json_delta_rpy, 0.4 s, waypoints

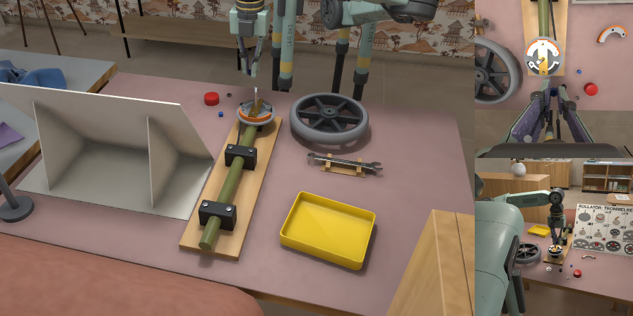R 502 -306 959, 1 0 -100, -33 -95 0, 11. Base. Camera 1403 -389 1459, -75 4 -66, 7 100 -3

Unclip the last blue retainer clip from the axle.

{"arm": {"position": {"x": -88.1, "y": 3.2, "z": -82.2}, "rotation": {"roll": -0.1, "pitch": 0.5, "yaw": 0.0}, "grip": 0.00}}
